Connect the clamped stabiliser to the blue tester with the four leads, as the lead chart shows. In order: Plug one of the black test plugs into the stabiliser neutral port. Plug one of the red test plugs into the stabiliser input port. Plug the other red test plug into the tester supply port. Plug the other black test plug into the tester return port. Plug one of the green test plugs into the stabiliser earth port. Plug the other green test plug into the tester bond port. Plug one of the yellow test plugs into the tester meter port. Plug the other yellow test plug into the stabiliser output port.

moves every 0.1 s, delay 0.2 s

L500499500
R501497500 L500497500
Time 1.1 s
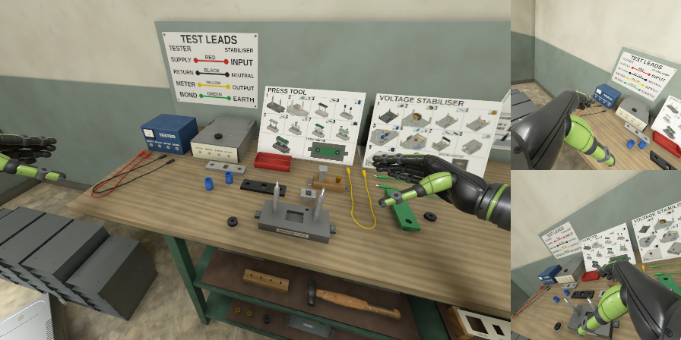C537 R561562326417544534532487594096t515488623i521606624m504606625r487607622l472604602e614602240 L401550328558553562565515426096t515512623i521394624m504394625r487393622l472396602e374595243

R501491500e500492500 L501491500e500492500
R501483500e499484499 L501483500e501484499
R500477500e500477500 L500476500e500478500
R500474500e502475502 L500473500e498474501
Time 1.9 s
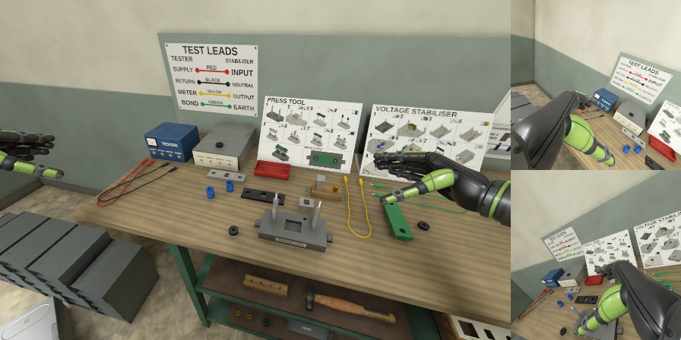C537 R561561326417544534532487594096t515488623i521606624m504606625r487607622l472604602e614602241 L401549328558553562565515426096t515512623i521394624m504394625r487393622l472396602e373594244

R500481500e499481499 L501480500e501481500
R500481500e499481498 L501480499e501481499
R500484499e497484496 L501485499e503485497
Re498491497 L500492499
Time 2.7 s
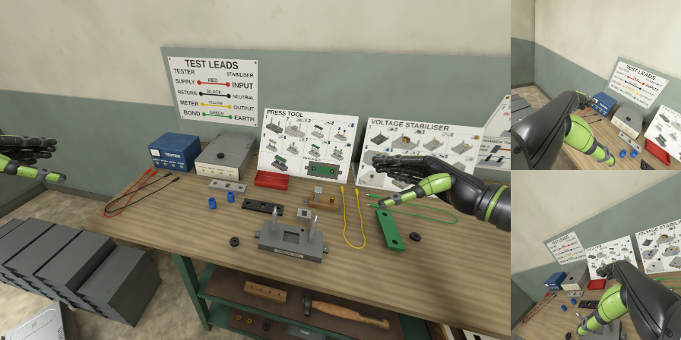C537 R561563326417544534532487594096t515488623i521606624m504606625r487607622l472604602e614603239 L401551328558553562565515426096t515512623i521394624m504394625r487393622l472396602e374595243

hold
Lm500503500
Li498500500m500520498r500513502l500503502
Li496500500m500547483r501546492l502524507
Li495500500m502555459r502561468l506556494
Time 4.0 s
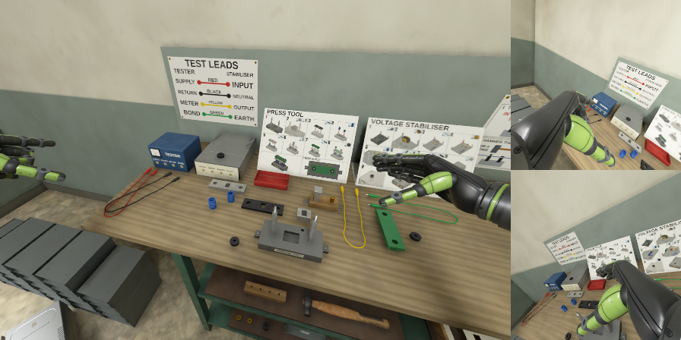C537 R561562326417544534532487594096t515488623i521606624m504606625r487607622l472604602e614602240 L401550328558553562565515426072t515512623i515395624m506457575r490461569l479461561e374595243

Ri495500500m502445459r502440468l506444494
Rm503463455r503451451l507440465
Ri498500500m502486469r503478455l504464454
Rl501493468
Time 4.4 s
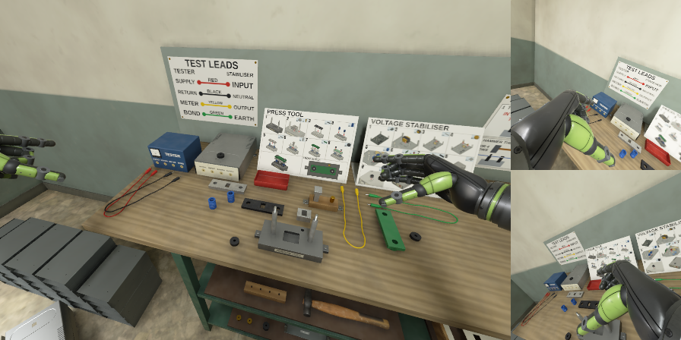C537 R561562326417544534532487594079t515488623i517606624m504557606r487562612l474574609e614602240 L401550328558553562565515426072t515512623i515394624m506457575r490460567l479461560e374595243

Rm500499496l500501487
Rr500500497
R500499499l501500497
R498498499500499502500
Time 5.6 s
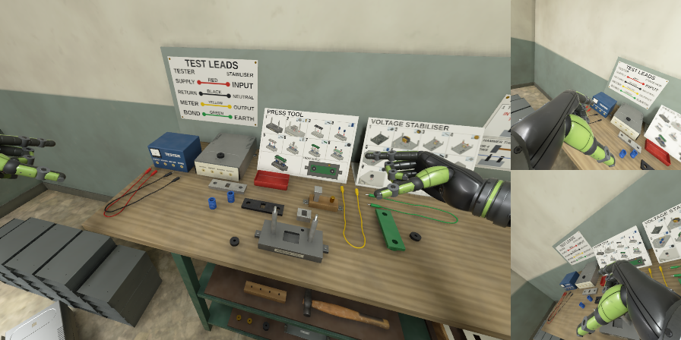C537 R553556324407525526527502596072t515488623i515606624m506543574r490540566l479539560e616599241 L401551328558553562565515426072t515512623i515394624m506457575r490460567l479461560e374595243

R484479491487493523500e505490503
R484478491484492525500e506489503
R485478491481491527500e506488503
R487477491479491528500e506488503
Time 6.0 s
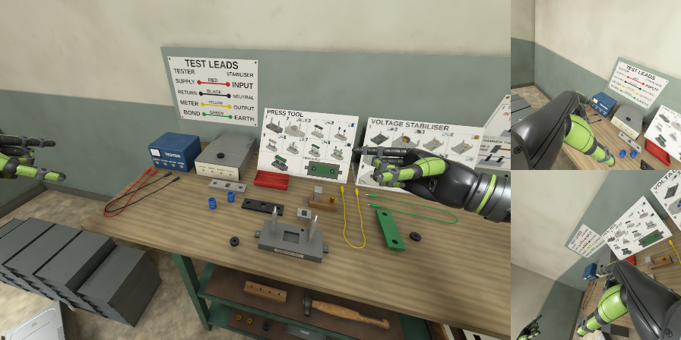C537 R545546321401495514513526596072t515488623i515606624m506543574r490540566l479539560e618595243 L401550328558553562565515426072t515512623i515394624m506457575r490460567l479461560e374595243

R489477493476491529500e506487503
R491478494472490530500e506486502
R494479496470490530500e506486502
R497481499467490531500e507486500
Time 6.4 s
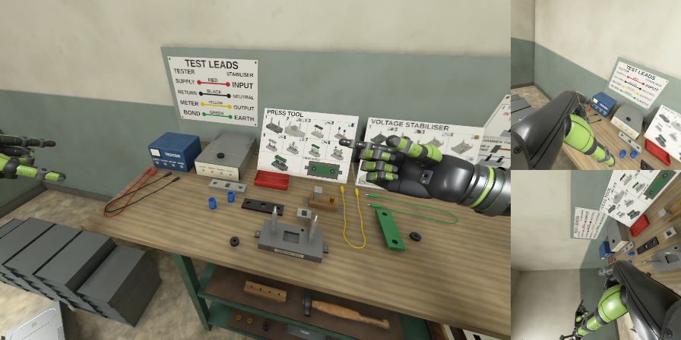C537 R540536318408461509486553584072t515488623i515606624m506543574r490540566l479539560e620590244 L401550328558553562565515426072t515512623i515394624m506457575r490460567l479461560e374595243

R500483502464490532500e507486499
R502485505462490532500e507484499
R504489508460490533500e506484499
R507492511459490534500e506485497
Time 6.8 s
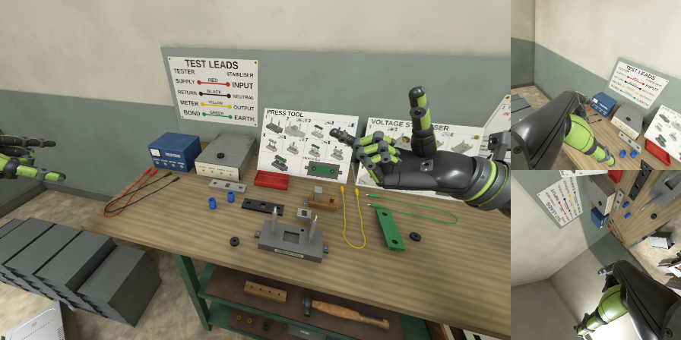C537 R539526318433430525446569547072t515488623i515606624m506543574r490540566l479539560e623584244 L401551328558553562565515426072t515512623i515394624m506457575r490460567l479461560e374595243

R509496512458491534500e506485496
R511500514456491535500e506484495
R512504515457492536500e505485495
R514507516457494537500e505485494
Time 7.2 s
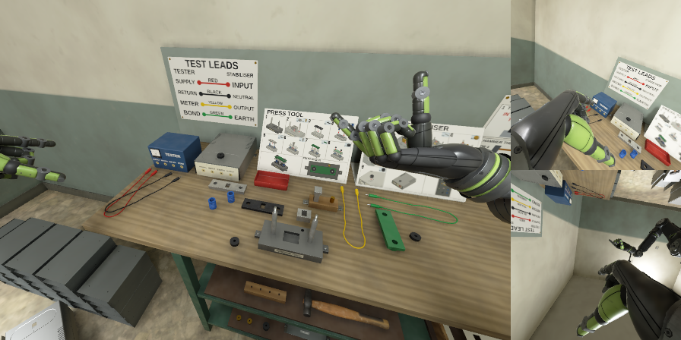C537 R543523325465431563410544499072t515488623i515606624m506543574r490540566l479539560e626576243 L401551328558553562565515426072t515512623i515394624m506457575r490460567l479461560e374595243

R515511515457495537500
R517514514458496539500
R519516513460498539500
R520518512461499540500e504486489
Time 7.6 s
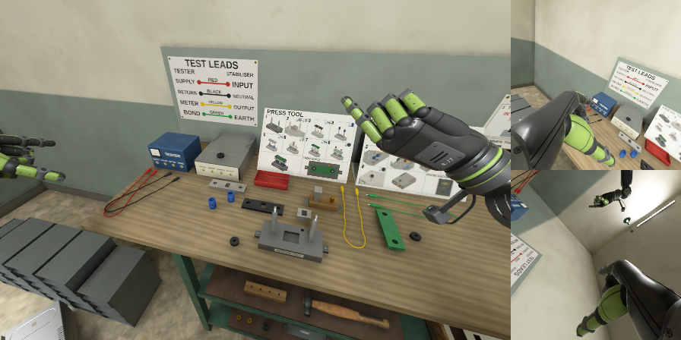C537 R550527333486471595404481480072t515488623i515606624m506543574r490540566l479539560e628569240 L401550328558553562565515426072t515512623i515394624m506457575r490460567l479461560e374595243

R521518511463501541500e504485489
R522519509465504541500e503487490
R523521507467506540500e503490489
R524521504470508539500e502490489
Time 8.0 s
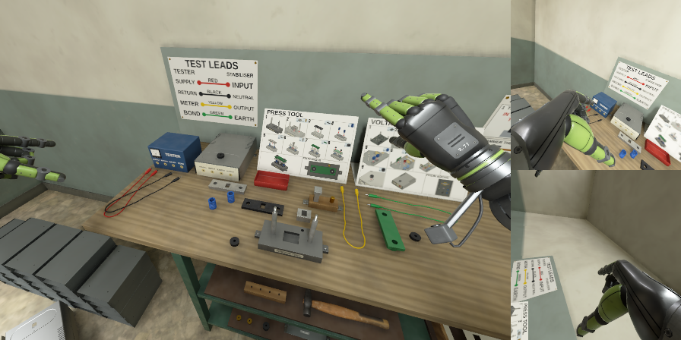C537 R558537339486521597436424508072t515488623i515606624m506543574r490540566l479539560e630564236 L401551328558553562565515426072t515512623i515394624m506457575r490460567l479461560e374595243

R524522503473509538500e502491489
R524521502476511537500e502492490
R525520500477512536500
R524520498479513534500
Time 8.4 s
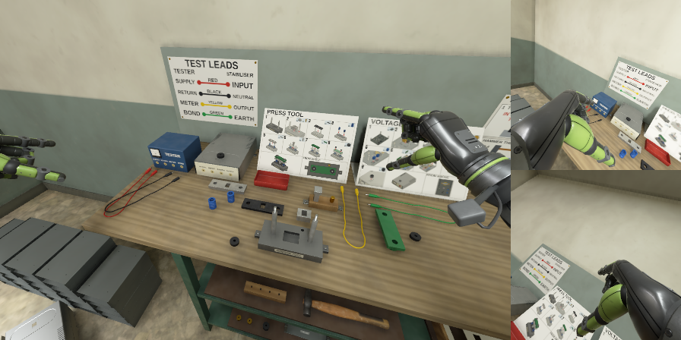C537 R568548341473551582490414550072t515488623i515606624m506543574r490540566l479539560e631559231 L401550328558553562565515426072t515512623i515394624m506457575r490460567l479461560e374595243

R523521497482514531500
R522519496484514528500
R520518495486513526500
R518516495488513523500
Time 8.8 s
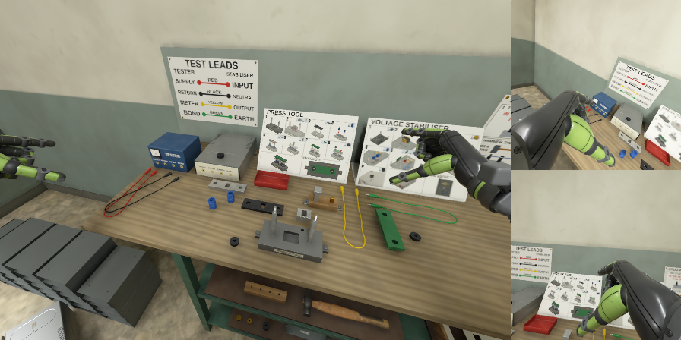C537 R578558340458556571542442570072t515488623i515606624m506543574r490540566l479539560e631557227 L401550328558553562565515426072t515512623i515394624m506457575r490460567l479461560e374595243

R516515494489512520500
R514513494491511517500
R513511494493510514500
R510509495494508511500
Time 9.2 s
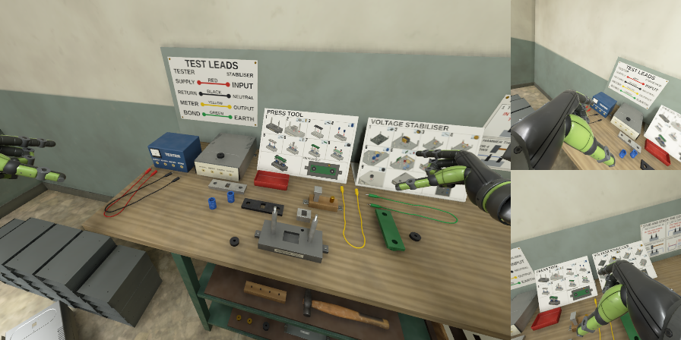C537 R586565338452553570571477567072t515488623i515606624m506543574r490540566l479539560e631555223 L401550328558553562565515426072t515512623i515394624m506457575r490460567l479461560e374595243

R507507496495506509500
R505505497497504506500
R503502498498502503500
R501500499499501501500
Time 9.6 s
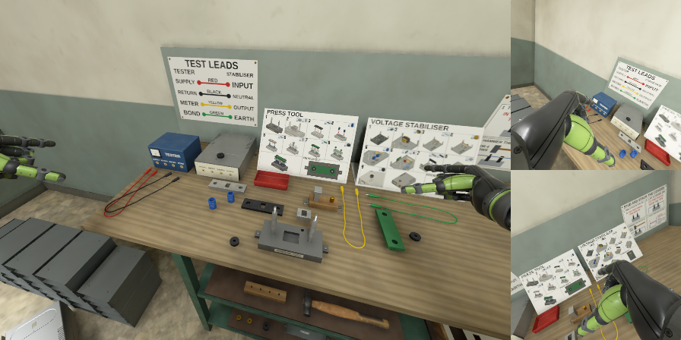C537 R590570336451550571581497558072t515488623i515606624m506543574r490540566l479539560e631554222 L401550328558553562565515426072t515512623i515394624m506457575r490460567l479461560e374595243

hold
hold
hold
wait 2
R500499499
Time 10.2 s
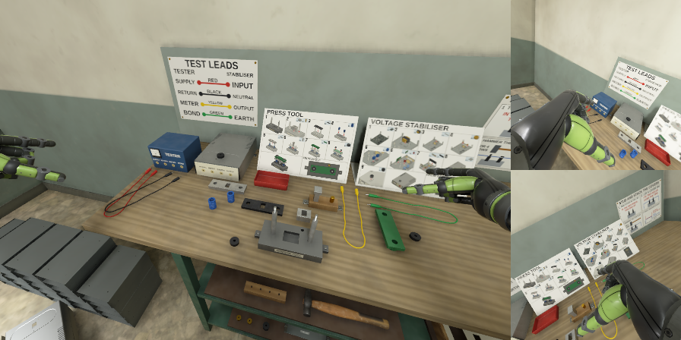C537 R591571336451550571582500557072t515488623i515606624m506543574r490540566l479539560e631554221 L401550328558553562565515426072t515512623i515394624m506457575r490460567l479461560e374595243

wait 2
L496502503499499500500t500495501i500505501
L490506506499496500500t500488501i500511501
R500499499 L482513509497493501500t500486501i500513501
L475520510495489501500t500489498i500514494
L469526509494484501500t500490492i500513486
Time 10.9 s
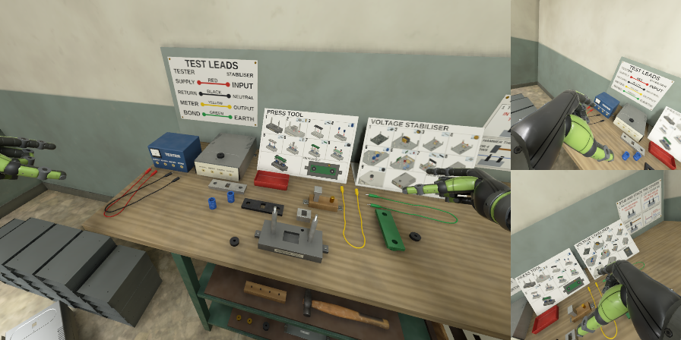C537 R591570336451550571582500557072t515488623i515606624m506543574r490540566l479539560e631554221 L397554331554555564569514429055t515501624i515406625m506457575r490460567l479461560e374595242

L465532506492481502500t500487483i500512483
L465536501491479501500i501510489
L466537495490477500500t501489490i502510496
L467538491490477500500t501490497
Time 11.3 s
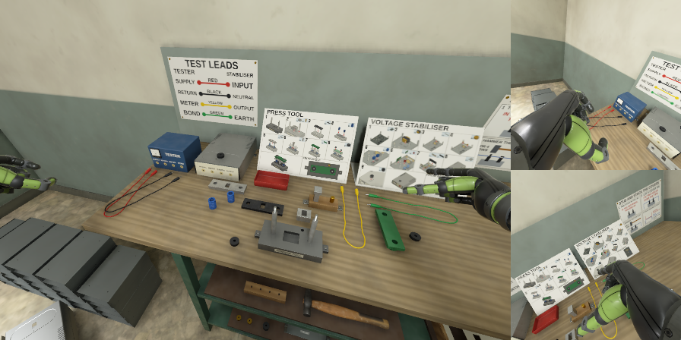C537 R591570336451550571582500557072t515488623i515606624m506543574r490540566l479539560e631554221 L381568334535563569586508449031t516485610i516423608m506457575r490460567l479461560e376598239

L468537490490479500500t501490499i500505500e502503489
L471533492491482499500t500498500i500504500e501501491
L476527494493486499500e501501495
L483520496496491499500t500501500e501501496
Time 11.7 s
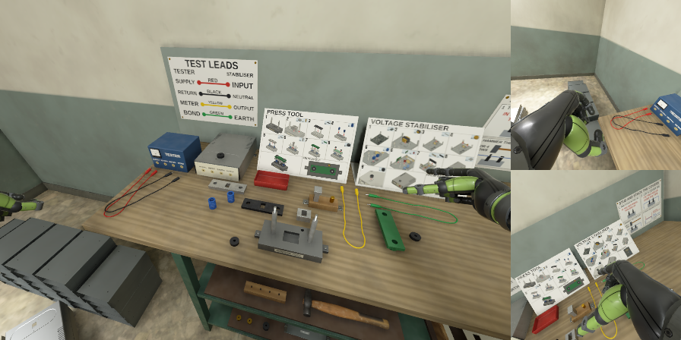C537 R591570336451550571582500557072t515488623i515606624m506543574r490540566l479539560e631554221 L367584331515573567597502477016t517475607i517431608m506457575r490460567l479461560e377600234

L489511498498495500500t500497500e500501498
L495504499
Lt501496498i501505498m500500498r500500498l500500499
Lt501498500i500501500m500500499r500500499
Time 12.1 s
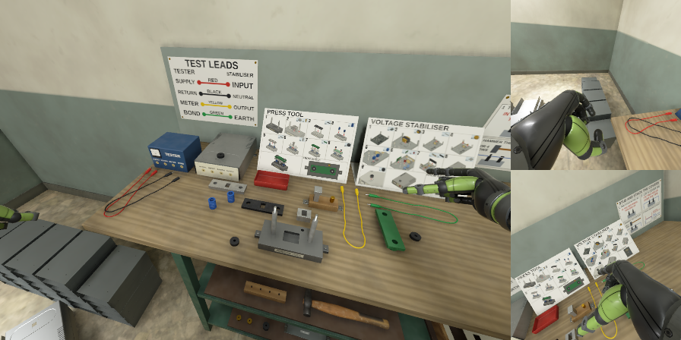C537 R591570336451550571582500557072t515488623i515606624m506543574r490540566l479539560e631554221 L361590330509575565599500486015t517475607i517433608m506457575r490460567l479461560e377601233

Lt501496499i501504499m500500499r500500499
Lt500500501i500498501m500500501r500500501l500500501
Lt500501500
hold
L501498500
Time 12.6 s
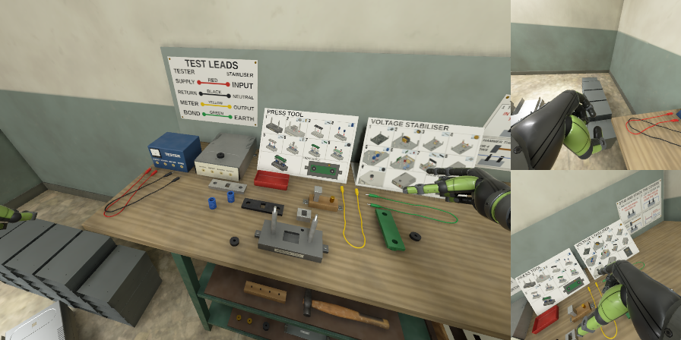C537 R591570336451550571582500557072t515488623i515606624m506543574r490540566l479539560e631554221 L361590330509575565599500486010t517471606i518435607m506457574r490460566l479461559e377601233

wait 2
L500499499
hold
B501503497
B506510486
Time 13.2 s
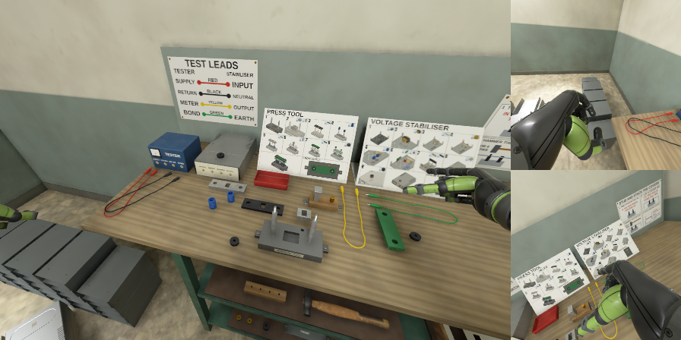C537 R591570336451550571582500557072t515488623i515606624m506543574r490540566l479539560e631554221 L361590330509575565599500486012t517473606i518434608m506457574r490460567l479461560e377600233

B512520471
B518530458
B524538446
L496503504499500499500 B528544437
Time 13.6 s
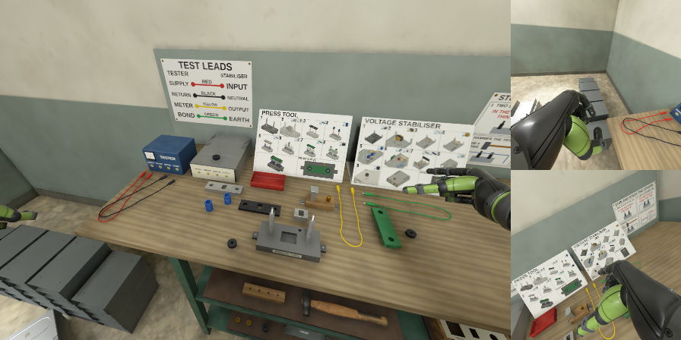C537 R591570336451550572582500557072t515488623i515606624m506543574r490540566l479539560e629554223 L360589330509575566599501486012t517473606i518434608m506457574r490460567l479461560e375601235

B531549430
L500500501 B532550429
B531549430
B529546434
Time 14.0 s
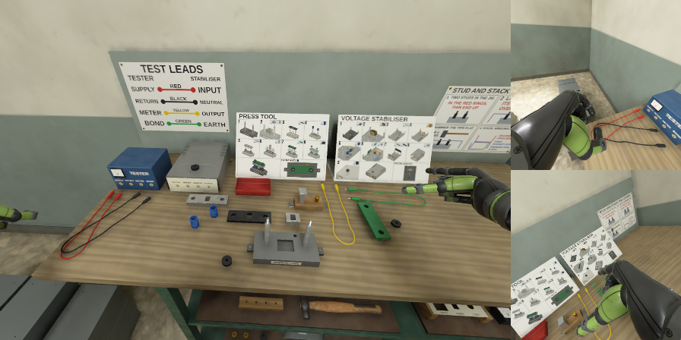C537 R591570336451550571582500557072t515488623i515606624m506543574r490540566l479539560e631554222 L361590330510576565599500486012t517473606i518434608m506457574r490460567l479461560e377600234

B526541440
B522534450
B516526463
B510517477
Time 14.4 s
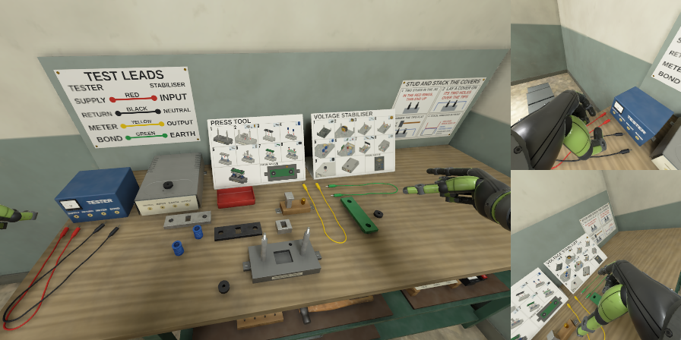C537 R591570336451550571582500557072t515488623i515606624m506543574r490540566l479539560e632554221 L361590330510576565599500486012t517473606i518434608m506457574r490460567l479461560e378600233

hold
hold
hold
hold
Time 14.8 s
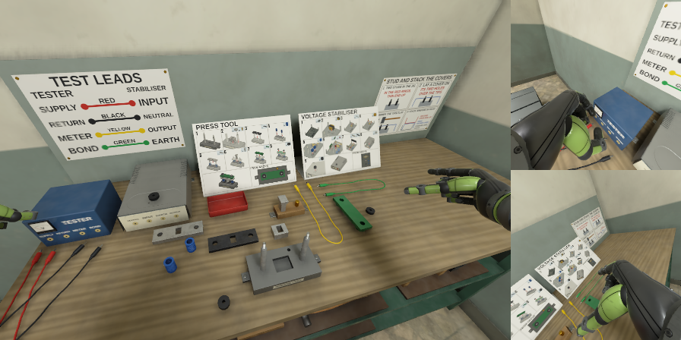C537 R592570335451550571582500557072t515488623i515606624m506543574r490540566l479539560e632553219 L362590329510576565599500486012t517473606i518434608m506457574r490460567l479461560e378600232

hold
hold
hold
hold
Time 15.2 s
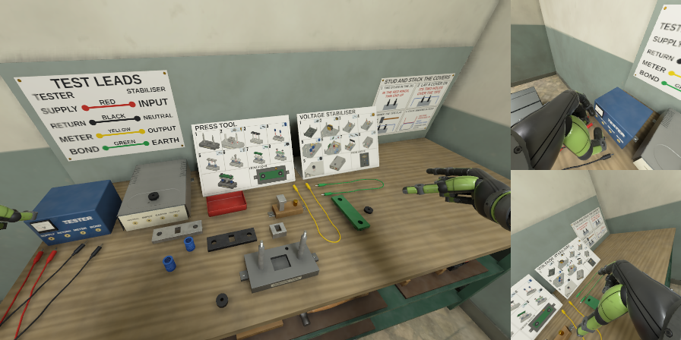C537 R591570336451550571582500557072t515488623i515606624m506543574r490540566l479539560e631554221 L361590330509576565599500486012t517473606i518434608m506457574r490460567l479461560e377600234

hold
L502503499
L502510500499500500500
L503520500498500500500
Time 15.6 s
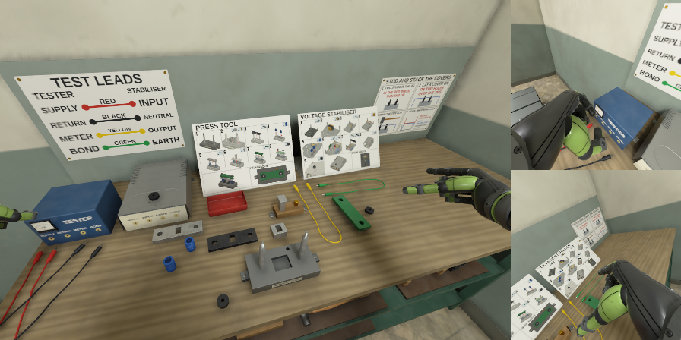C537 R591570336451550571582500557072t515488623i515606624m506543574r490540566l479539560e631554221 L361590330509576565599500486012t517473606i518434608m506457574r490460567l479461560e377600233

L504528501497500501500
L506536501496500501500
L507541501495500501500e507508491
L507545501494499501500e506507493
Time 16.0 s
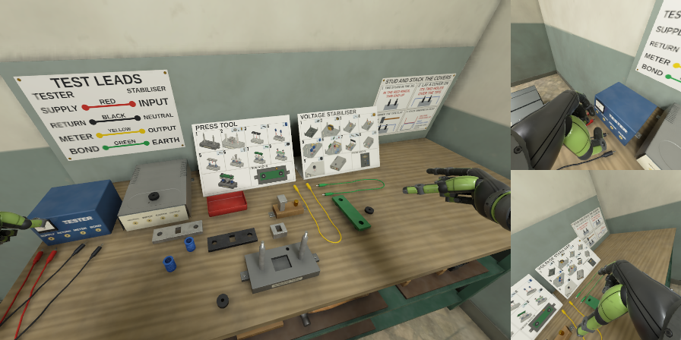C537 R591570336451550571582500557072t515488623i515606624m506543574r490540566l479539560e631554221 L362598330509578563599500486012t517473606i518434608m506457574r490460567l479461560e379603231

L507545502493499501500e506507496
L507543502493500501500e506507500
L507539502494500501500e506506501
L506532503495500500500
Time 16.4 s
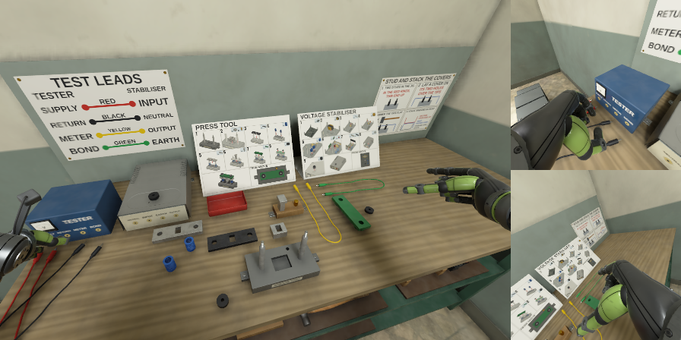C537 R591570336451550571582500557072t515488623i515606624m506543574r490540566l479539560e631554221 L365618331507583555599500486012t517473606i518434608m506457574r490460567l479461560e382607229

L504523504496500500500
L502514503
L501507503
L500503502
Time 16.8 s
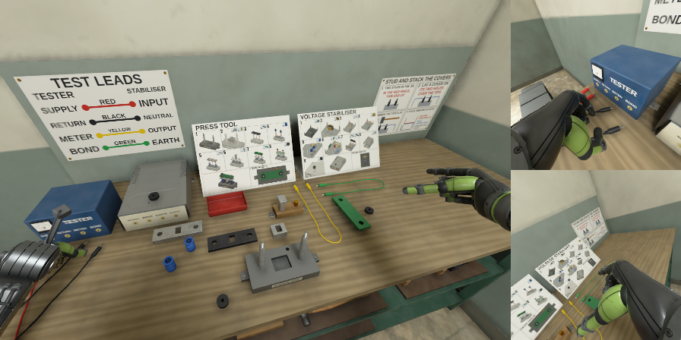C537 R591570336451550571582500557072t515488623i515606624m506543574r490540566l479539560e631554221 L367633332507587548599500486012t517473606i518434608m506457574r490460567l479461560e385609230

L500501501
hold
hold
L501504502
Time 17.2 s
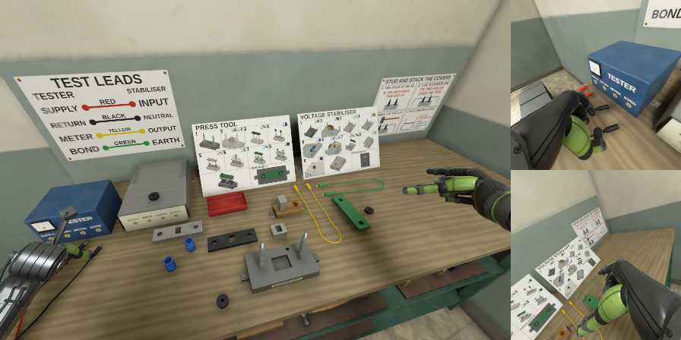C537 R591570336451550571582500557072t515488623i515606624m506543574r490540566l479539560e631554221 L368635333507587548599500486012t517473606i518434608m506457574r490460567l479461560e385610231

L501509506
L501516512500501500500
L501522515500502500500
L501523515e504504511
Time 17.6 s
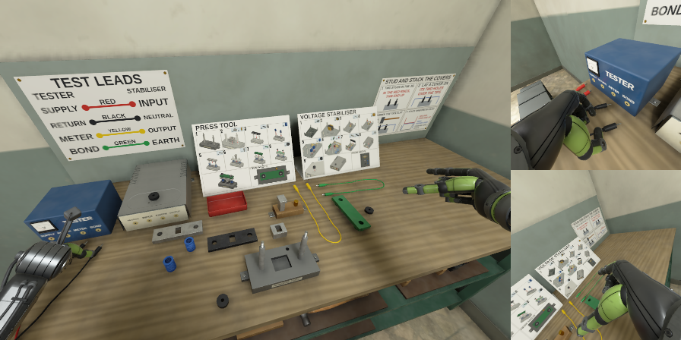C537 R591570336451550571582500557072t515488623i515606624m506543574r490540566l479539560e631554221 L368638335507587548599500486012t517473606i518434608m506457574r490460567l479461560e386611232

L500519512500501500500
L500512507
L500506502
hold
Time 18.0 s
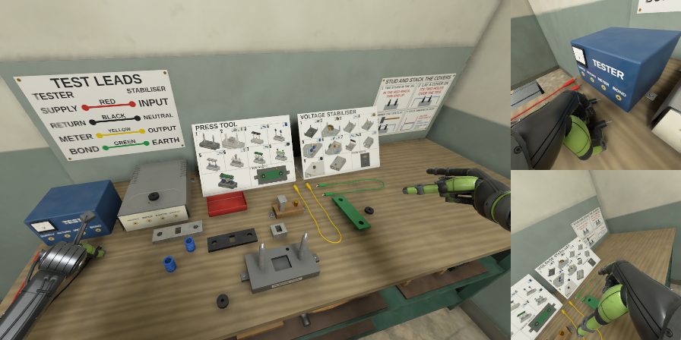C537 R591570336451550571582500557072t515488623i515606624m506543574r490540566l479539560e631554221 L368648341508588547599500484012t517473606i518434608m506457574r490460567l479461560e388613237

hold
hold
hold
L500500499
